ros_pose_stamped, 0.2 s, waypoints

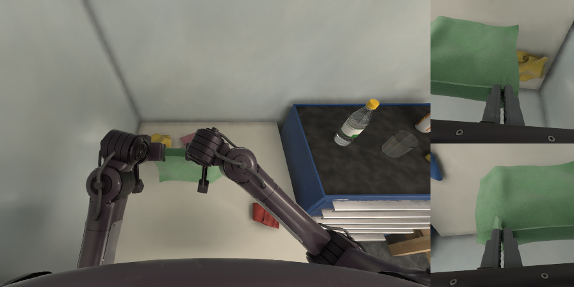R 463 22 1108, 47 1 -88, 0 100 1, 4. L 463 191 1110, 47 -1 -88, 1 100 -1, 4. Base. Head 0 54. Camera 127 1 1643, 58 0 -81, 0 -100 0
right_pose: {position: {x: 0.4632, y: 0.0220, z: 1.1081}, orientation: {x: 0.003, y: 0.971, z: 0.004, w: 0.241}}
right_gripper: {position: 0.0038}
left_pose: {position: {x: 0.4627, y: 0.1914, z: 1.1103}, orientation: {x: 0.003, y: 0.970, z: -0.004, w: 0.242}}
left_gripper: {position: 0.0042}
base: {forward: 0.0000, left: 0.0000, turn_left: 0.000}
head: {pan: 0.000, tilt: 0.950}

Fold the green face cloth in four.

right_pose: {position: {x: 0.4462, y: 0.0217, z: 1.1052}, orientation: {x: 0.002, y: 0.972, z: 0.000, w: 0.235}}
right_gripper: {position: 0.0000}
left_pose: {position: {x: 0.4466, y: 0.1919, z: 1.1074}, orientation: {x: 0.004, y: 0.971, z: 0.000, w: 0.237}}
left_gripper: {position: 0.0000}
